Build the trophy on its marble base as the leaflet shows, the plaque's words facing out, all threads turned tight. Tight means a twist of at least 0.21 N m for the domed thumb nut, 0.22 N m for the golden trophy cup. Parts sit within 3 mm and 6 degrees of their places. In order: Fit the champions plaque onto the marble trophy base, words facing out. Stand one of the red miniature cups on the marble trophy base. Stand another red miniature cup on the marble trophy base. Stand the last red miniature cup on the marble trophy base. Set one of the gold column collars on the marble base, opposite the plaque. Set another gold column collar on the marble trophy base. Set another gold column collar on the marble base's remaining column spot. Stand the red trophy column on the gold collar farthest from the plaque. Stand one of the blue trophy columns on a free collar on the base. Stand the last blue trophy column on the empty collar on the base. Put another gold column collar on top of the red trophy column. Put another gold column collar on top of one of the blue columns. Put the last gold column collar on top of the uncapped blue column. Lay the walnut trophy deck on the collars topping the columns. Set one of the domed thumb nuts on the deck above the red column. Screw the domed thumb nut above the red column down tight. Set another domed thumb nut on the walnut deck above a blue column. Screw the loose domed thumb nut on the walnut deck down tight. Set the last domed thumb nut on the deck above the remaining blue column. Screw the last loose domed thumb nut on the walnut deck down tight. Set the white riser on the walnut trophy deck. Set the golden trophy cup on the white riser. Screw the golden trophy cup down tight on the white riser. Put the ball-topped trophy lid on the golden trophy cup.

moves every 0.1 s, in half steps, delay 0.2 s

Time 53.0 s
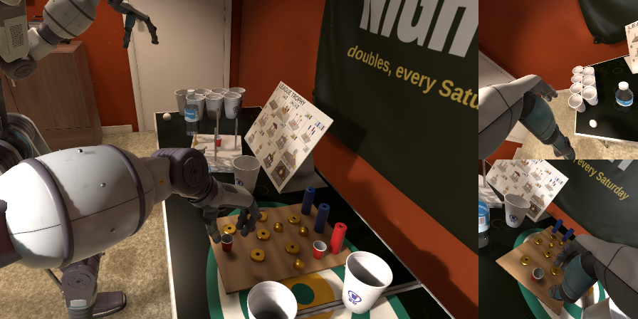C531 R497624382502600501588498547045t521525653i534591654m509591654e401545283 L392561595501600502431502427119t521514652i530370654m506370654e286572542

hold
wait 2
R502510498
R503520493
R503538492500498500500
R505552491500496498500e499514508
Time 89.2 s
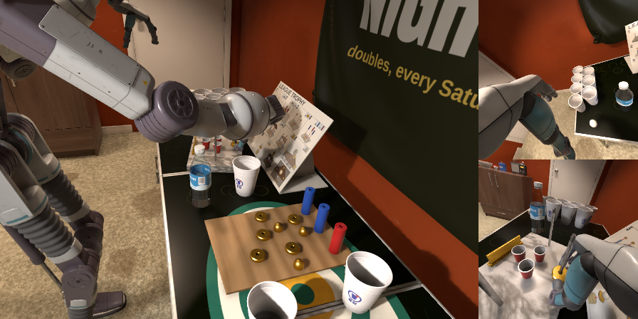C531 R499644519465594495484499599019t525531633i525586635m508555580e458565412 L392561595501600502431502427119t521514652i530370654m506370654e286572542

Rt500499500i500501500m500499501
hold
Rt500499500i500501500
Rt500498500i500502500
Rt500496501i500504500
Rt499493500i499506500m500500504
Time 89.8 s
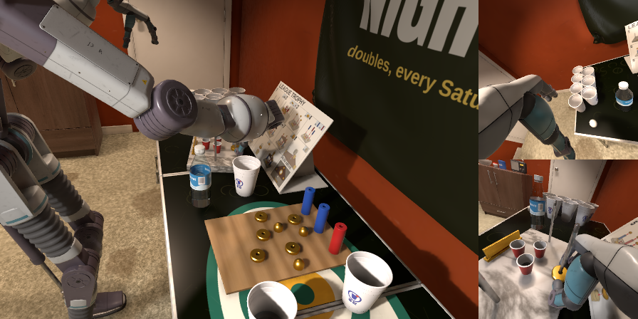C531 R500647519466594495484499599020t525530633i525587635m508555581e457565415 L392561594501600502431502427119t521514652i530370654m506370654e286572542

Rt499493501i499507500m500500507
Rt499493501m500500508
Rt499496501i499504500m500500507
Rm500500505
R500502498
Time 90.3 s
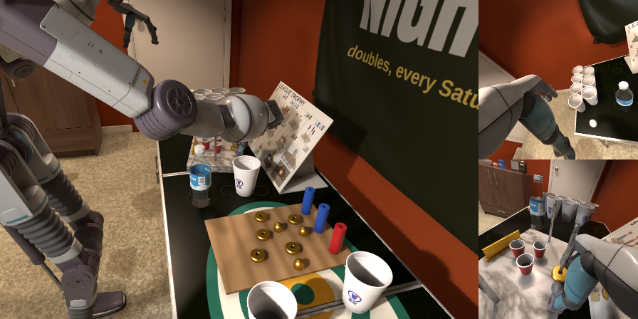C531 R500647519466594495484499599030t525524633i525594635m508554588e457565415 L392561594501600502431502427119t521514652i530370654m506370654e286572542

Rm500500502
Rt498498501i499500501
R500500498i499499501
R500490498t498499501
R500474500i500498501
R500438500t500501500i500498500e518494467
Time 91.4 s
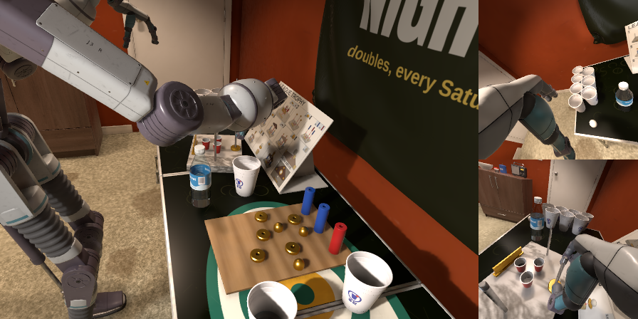C531 R500625518467594495484499599029t524524633i524592635m508554593e462563406 L392561594501600502431502428119t521514652i530370654m506370654e286572542

R518428427500518502500i500501500
R523456394500526502500
R528480369501532504500
R531488360503534504500 L500498498
R532494358502536502500
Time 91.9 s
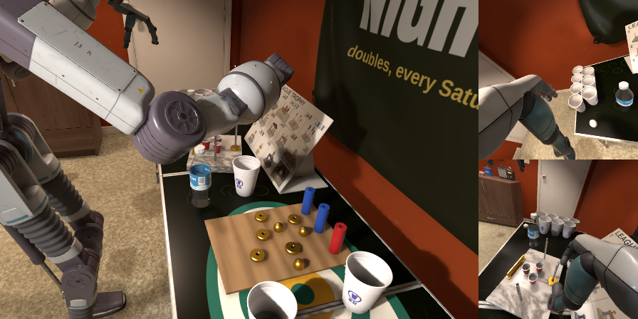C531 R503606502467594500499499600029t524524633i524593635m508554593e466562385 L392561595501600502431502428119t521514652i530370654m506370654e286572542

R529502361500536502500
R527520365500536502500
R528540369500536502500e447502382
R526562373500536502500
R527572377500536500500
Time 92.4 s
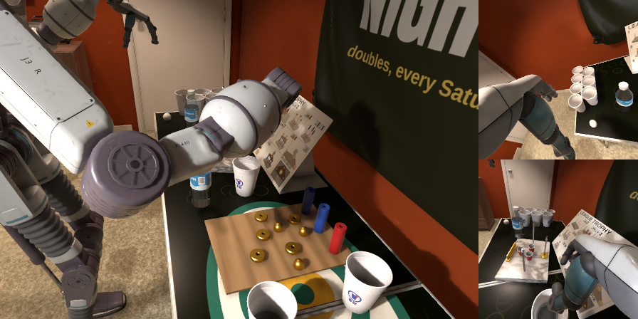C531 R511606466468594512531498595029t524524633i524593635m508554593e456565349 L392561595501600502431502428119t521514652i530370654m506370654e286572542

R525580377500536500500
R525578379498536500500
R524580385498534500500
R520582400500530498500
R514588427500522498500
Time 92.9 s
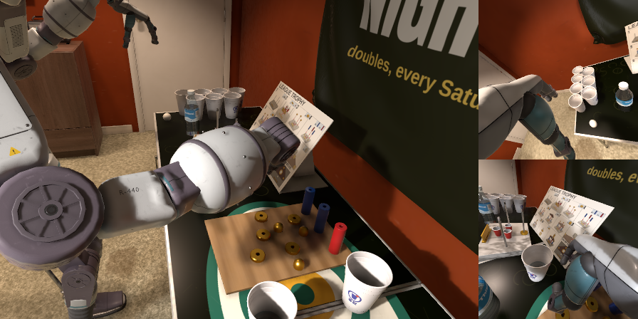C531 R519625435473594522560499580029t524524633i524593635m508554593e440566324 L392561594501600502431502428119t521514652i530370654m506370654e286572542

R508588458500512500500
R504572483
R502550498498502498500
R500524502
hold
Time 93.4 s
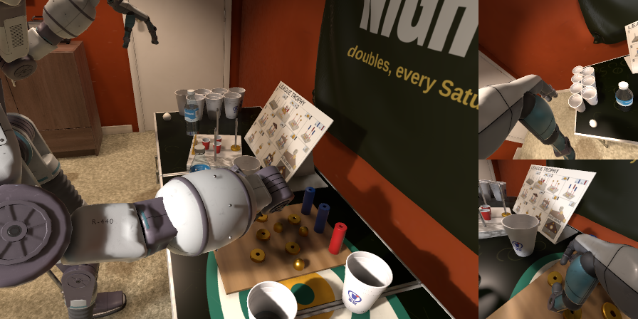C531 R522645421476594526571498571029t524524633i524593635m508554593e431570320 L392561594501600502431502427119t521514652i530370654m506370654e286572542

R498500500500500500500
hold
R500502500
hold
R495510505
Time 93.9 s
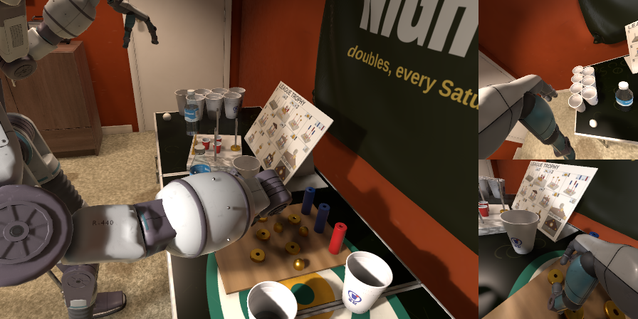C531 R522647421477594525571498570029t524524633i524593635m508554593e430571321 L392561594501600502431502428119t521514652i530370654m506370654e286572542

R491518509
R491526507
R497524505
R498516500
R500506500
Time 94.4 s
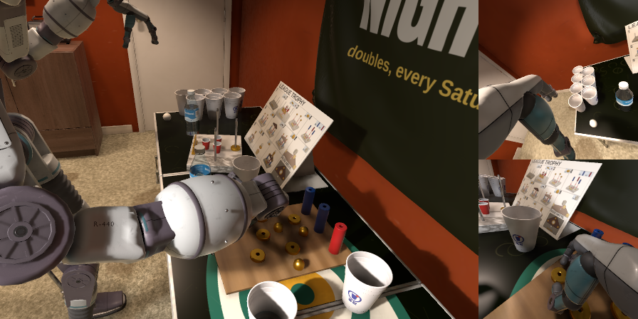C531 R520651422477594525571498571029t524524633i524593635m508554593e429572322 L392561595501600502431502427119t521514652i530370654m506370654e286572542

R500502500t500501500i500498500
Rt500505500i501495500
Rt500508500
Rt500505500i500495500
Ri500495500
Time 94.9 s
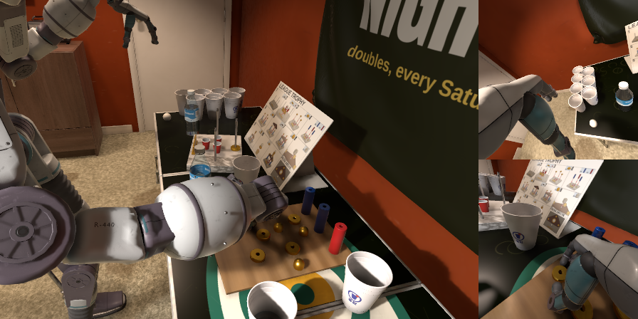C531 R520653422477594525571499571026t524526633i525590635m508554593e429573323 L392561594501600502431502428119t521514652i530370654m506370654e286572542

Rt500502500
Rt500498501i500499500
Rt500501500i500498499m500500499
Rt500504499i501496498m500499496
Rt500506499i501494498
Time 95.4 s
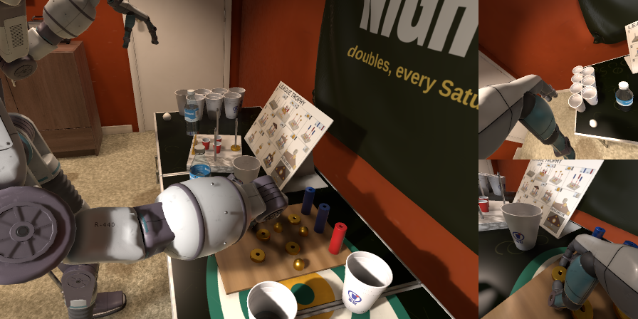C531 R520652423477594525571499571021t524529633i525586635m508554593e429573323 L392561595501600502431502427119t521514652i530370654m506370654e286572542

Rt500505499i501495498m500500496
Rt500506499i501493499m500500496
Rt500507498i501493498m500500496
Rm500500496
Rm500500496
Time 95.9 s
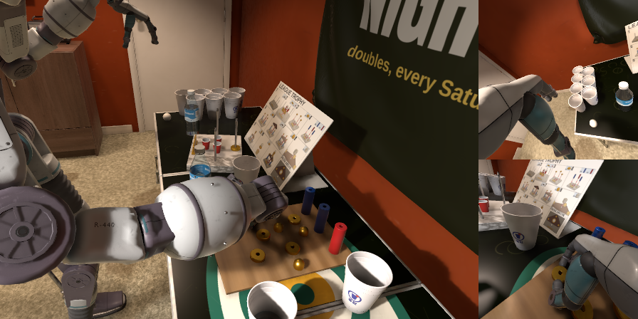C531 R520653423477594525571499571018t525530633i526584635m508554587e429573323 L392561594501600502431502427119t521514652i530370654m506370654e286572542

R500500500
R500490500m500500496
R500474500t500505499i501494498
R502440500t500502499i500496499m500501497
R500412500m500502499
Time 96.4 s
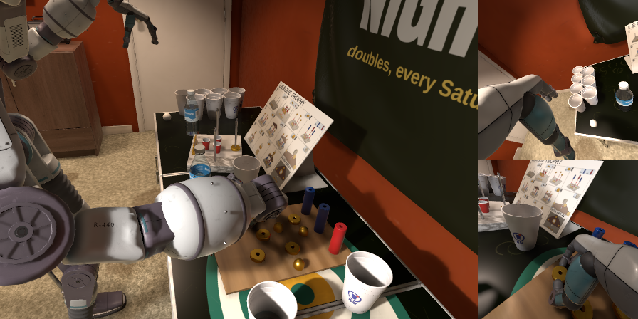C531 R520651423477594525571498570018t524531633i525585635m508554581e429573323 L392561595501600502431502427119t521514652i530370654m506370654e286572542

R497388508m500501500e515460464
R493386521t501503499i501495498
R483404551i501494498
R471432581500500502500t500504499i501493498m500501499
R463456610t500505498
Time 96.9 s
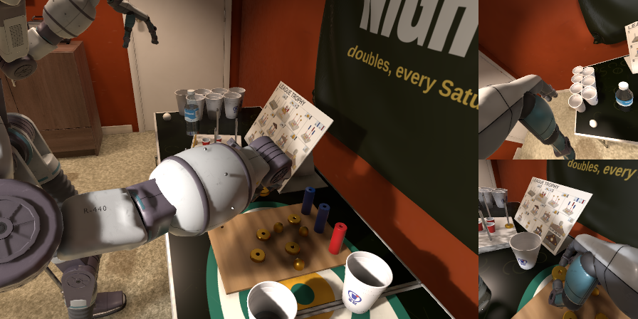C531 R519626426478594525571498570019t525531633i525585635m508555580e432565315 L392561594501600502431502428119t521514652i530370654m506370654e286572542

R461466627502502500500t500506498i501492497
R456474631
R454474632500502500500
R456472631500502500500
R456474631500502500500
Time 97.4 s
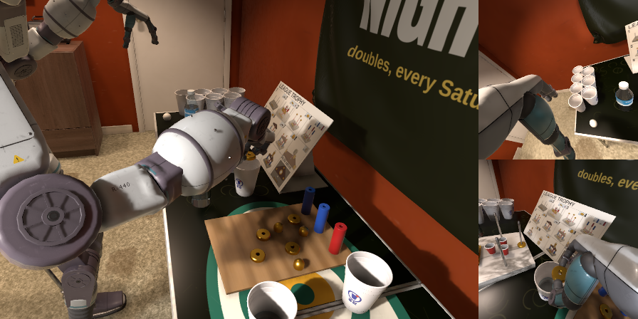C531 R509616456477594526572498569019t524531633i525585635m508556579e436571328 L392561595501600502431502427119t521514652i530370654m506370654e286572542

R456474629500502500500
R454474632500502500500
R454474632t500504499i501495499
R456474631500502498500t500503499
R456474629t500504499
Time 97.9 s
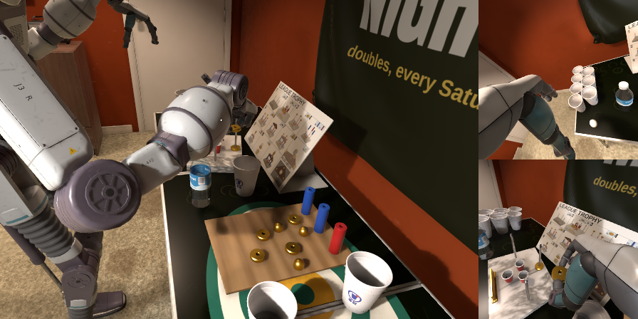C531 R497609490477594526573499568019t524531633i525585635m508556579e440580354 L392561594501600502431502427119t521514652i530370654m506370654e286572542

R456476629502502500500i501494498
R456474629502502500500t501505498i501493497
R455476628500504500500t501506498i501492497e502498615
R462482614
R469494593
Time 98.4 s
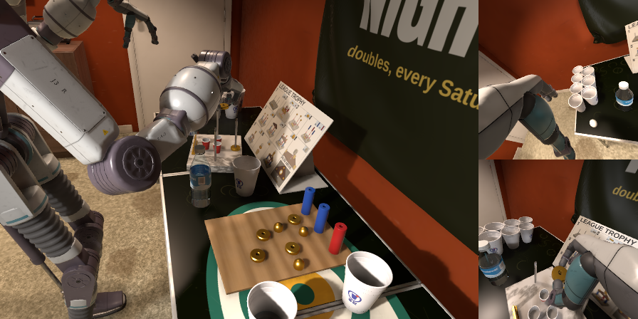C531 R485602524478594527574499567019t525531633i526585635m508556579e441584385 L392561594501600502431502427119t521514652i530370654m506370654e286572542

R480504559t500506498
R490510528
R497510507
Rt500504499i501495499
Rt500502499i500496499
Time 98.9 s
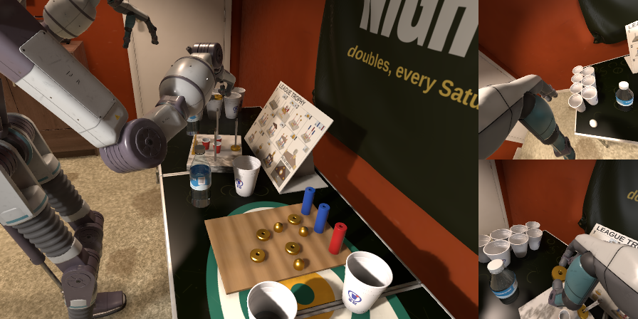C531 R479602542478594526575499566019t525531633i525585635m508556579e440583403 L392561595501600502431502427119t521514652i530370654m506370654e286572542

Rm500499501
R500504500m500499502
R500516498
R500528498
R498536498
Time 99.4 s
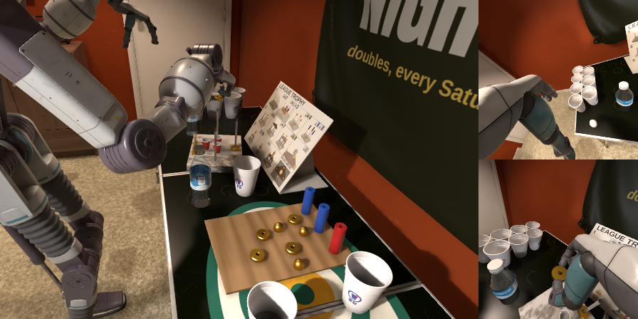C531 R479603542478594527575499566019t524531633i525585636m508555580e440583403 L392561595501600502431502427119t521514652i530370654m506370654e286572542

R500534500
R500528498
R500518500
R500512500
R502508502
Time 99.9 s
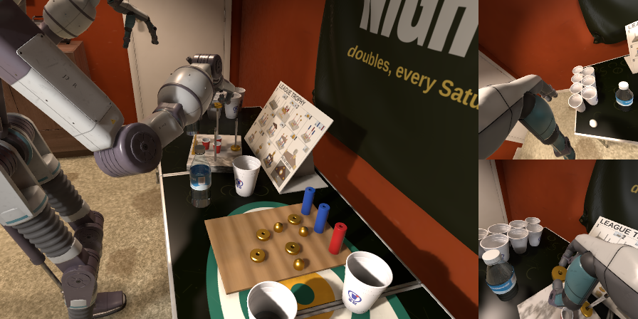C531 R479611541478594527575499566019t524531633i525585636m508555581e437585402 L392561595501600502431502427119t521514652i530370654m506370654e286572542

R502508502
R502506502
R500506500
R500506500
hold
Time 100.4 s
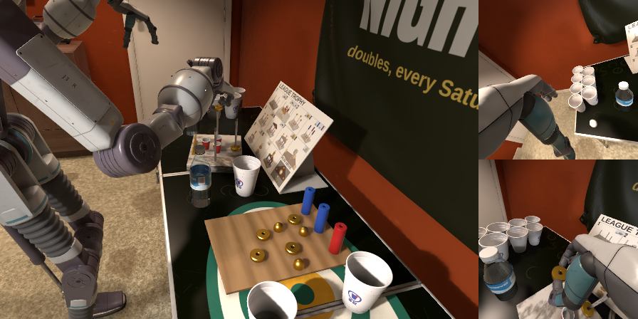C531 R480613542478594527575499566019t525531633i525585636m508555581e437585402 L392561595501600502431502427119t521514652i530370654m506370654e286572542

R500502500
hold
hold
R500510500
R500526500
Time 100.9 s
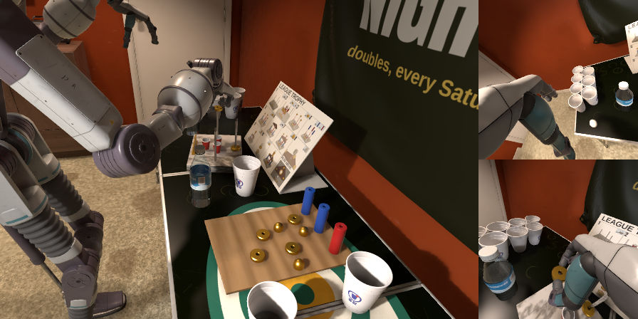C531 R480614542478594527575499566019t525531633i525585636m508555581e436586402 L392561595501600502431502427119t521514652i530370654m506370654e286572542

R500552500
R500572500e485510494
R500586500e483510494
R500590498m500500501e480510499
R500590498e478510503
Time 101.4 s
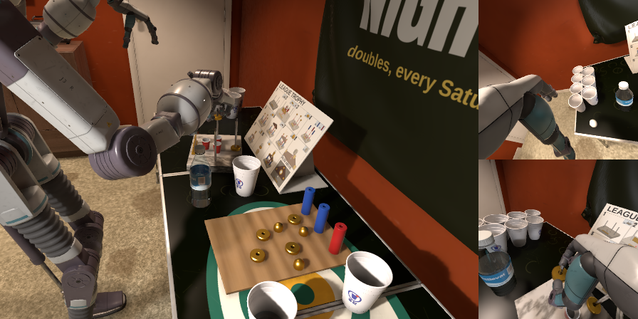C531 R479626542478594527575499566019t525531633i525585636m508555581e434587402 L392561595501600502431502427119t521514652i530370654m506370654e286572542

R500584500i501495498e482510505
R500562500t500503499i501494498m500500499e488508504
R500538500i501495498e492504503
R502514500t500501500i500498500
Rt500499500i500501500m500500501
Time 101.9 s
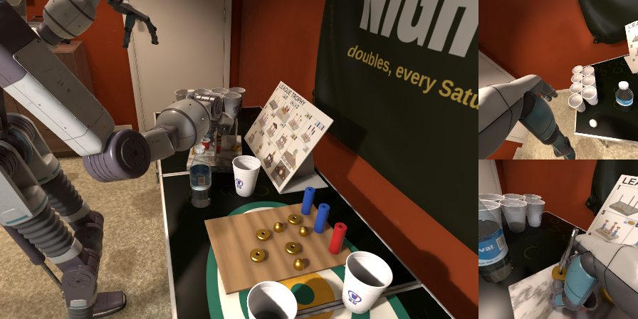C531 R479646542478594527575499566019t525531633i525585636m508555581e430589403 L392561595501600502431502427119t521514652i530370654m506370654e286572542

hold
Rt500499500i500501500
Rt500498500i500501500
Rt500496500i499503500
Rt500493501i499507499m500499503
Rt499493501i499508500m500499507
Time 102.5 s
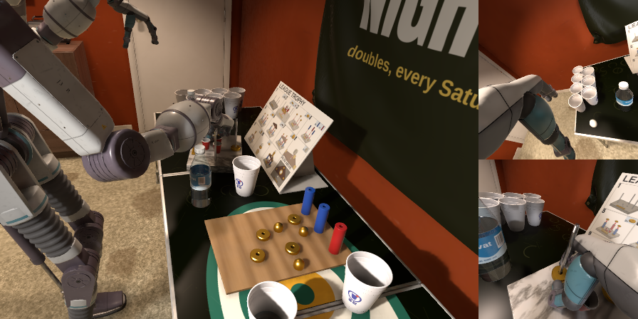C531 R480647542478594527575499566022t525529633i525587636m508555582e430589403 L392561595501600502431502427119t521514652i530370654m506370654e286572542

Rt499494501i499506500m500500507
Ri500501500m500500507
Ri500498500m500500505
hold
hold
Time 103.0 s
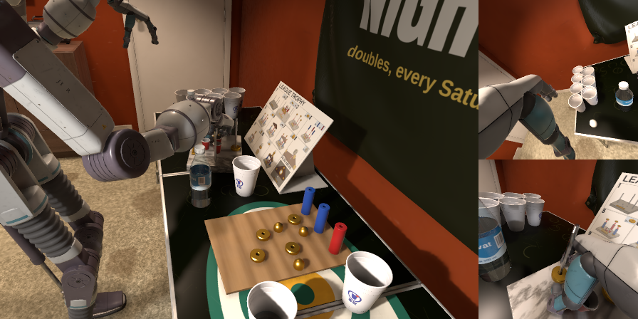C531 R480647542478594527575499566031t524522633i524594635m508554590e430589403 L392561595501600502431502427119t521514652i530370654m506370654e286572542

R498490500
R498474500t499499501
R500440502t499501500
R502410500t500503500
R502386500t500503499
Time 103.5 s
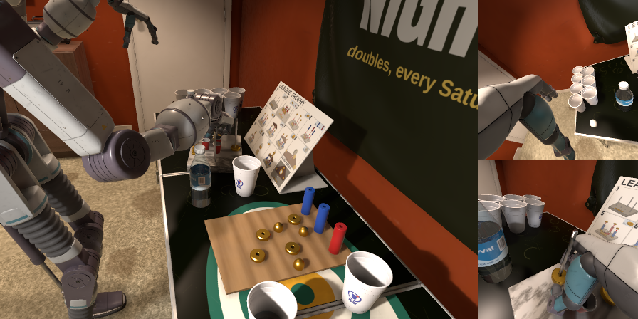C531 R479644542478594527575499566031t524521634i524592635m508554592e430589402 L392561595501600502431502427119t521514652i530370654m506370654e286572542

R500378498500500500500e530482496
R502382488e533482491
R508398471498502500500e529486480
R513432438498504500500t500499500e518496453
R523458406500508500500e509502424
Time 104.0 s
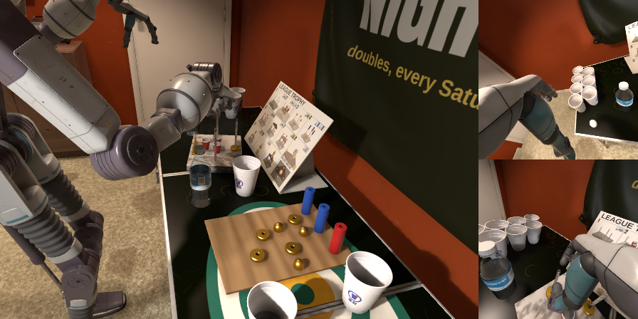C531 R480614540479594527576498565028t524524633i524592635m508554592e436586400 L392561595501600502431502427119t521514652i530370654m506370654e286572542

R528484381500508502500
R530496369500510502500
R529502365500510502500
R530502367498510502500
R532502366498510500500e487488383
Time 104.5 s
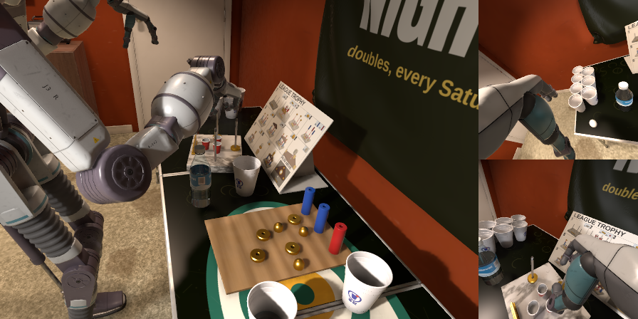C531 R486606513482594529581497559029t524524633i524592635m508554592e437587380 L392561594501600502431502428119t521514652i530370654m506370654e286572542

R531504364498510500500
R531504364500510502500
R530504367500510502500
R530510369498510500500
R528522371498510500500
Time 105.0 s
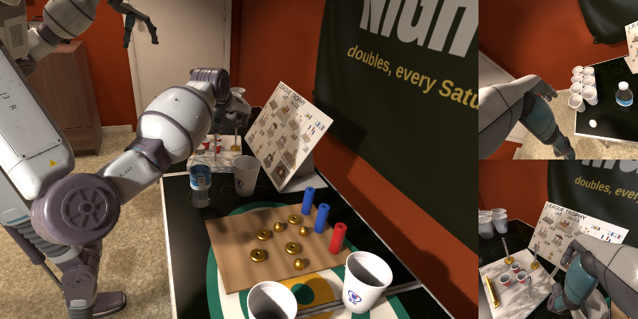C531 R494607478484594531586498551029t524523633i524592635m508554592e432584350 L392561594501600502431502428119t521514652i530370654m506370654e286572542

R528536373500510500500
R529546375500510500500e462462402
R527552377500510500500
R527554379500510500500
R527556379500510500500
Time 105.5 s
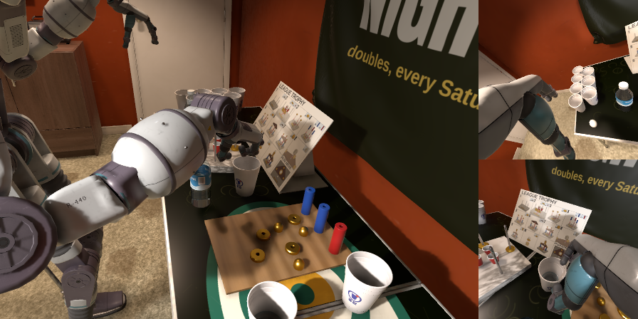C531 R502614444487594532590498544029t524523633i524592635m508554592e422576323 L392561595501600502431502427119t521514652i530370654m506370654e286572542

R527554379498510500500
R527556377498510500500
R527554377500510500500
R527554377500510500500
R528554381500512500500
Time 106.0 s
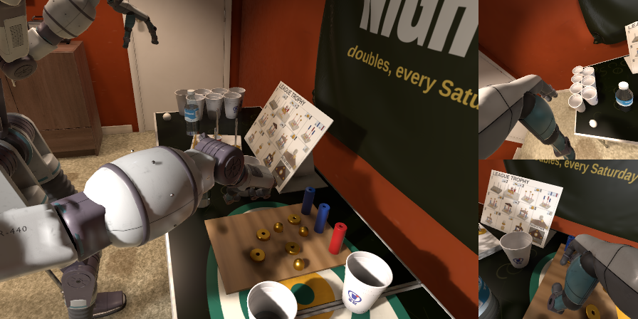C531 R510629412490594533594498535029t524523633i524592635m508554592e413566303 L392561595501600502431502428119t521514652i530370654m506370654e286572542

R524560396500510500500
R518562415498508500500
R513552446
R504540473
R501522492
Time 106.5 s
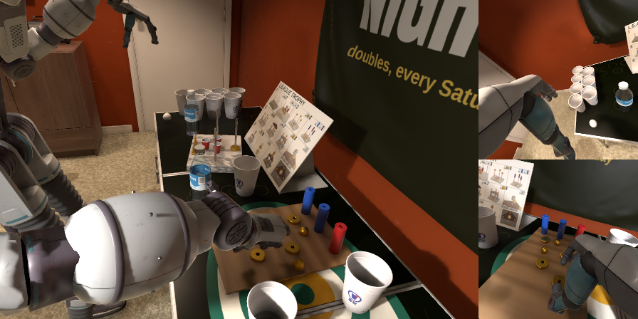C531 R516644386492594534596498528029t524523633i524592635m508554592e409557294 L392561594501600502431502427119t521514652i530370654m506370654e286572542

hold
hold
hold
R499508508
R498516514
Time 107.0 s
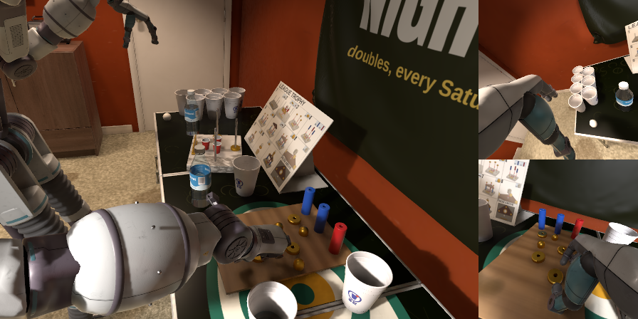C531 R516648383492594533596498528029t524523633i524592635m508554592e409557294 L392561595501600502431502427119t521514652i530370654m506370654e286572542

R498522514
R499522508
R500514502
R500506500
hold
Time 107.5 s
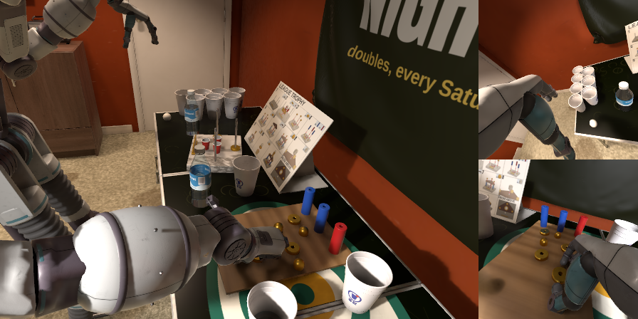C531 R516652386492594533596499528029t524523633i524592635m508554592e409561297 L392561595501600502431502427119t521514652i530370654m506370654e286572542

Rt500504500i500497500
Rt501507500i501494500
Rt501510500
Rt500504500i501495500
Rt500498500i500499500
Rt500498499i500497499
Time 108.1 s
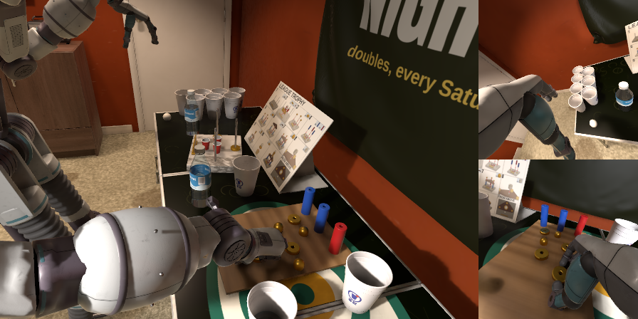C531 R516652386492594533596498528021t524529633i525588635m508554592e409561297 L392561595501600502431502427119t521514652i530370654m506370654e286572542

Rt500502499i500495498m500500496
Rt500505498i501494497
Ri501495498m500500496
Rt501507498i501494498m500500496
Ri501494499m500500496
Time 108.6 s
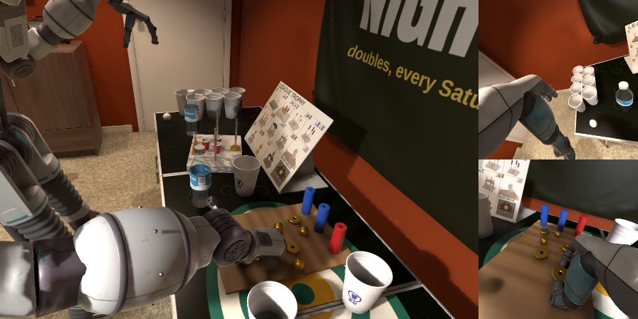C531 R516652386492594533596498528020t524529633i525585634m508554589e409561297 L392561595501600502431502427119t521514652i530370654m506370654e286572542

Rm500500496
Rt500506499m500500496
R500494500i501493498m500500496
R500484500
R499464504m500501497
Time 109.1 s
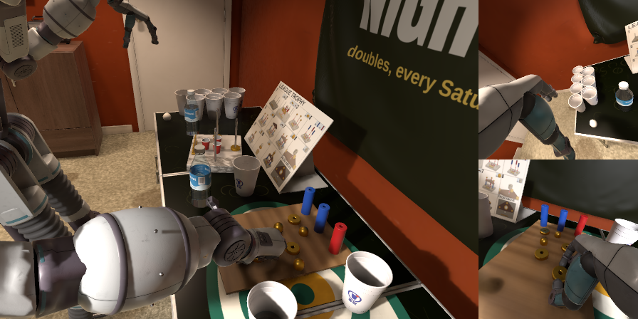C531 R516652386492594533596498527018t525531633i526585635m508554584e409561297 L392561595501600502431502427119t521514652i530370654m506370654e286572542

R496438513
R489418534
R478412562
R472416585
R468418601
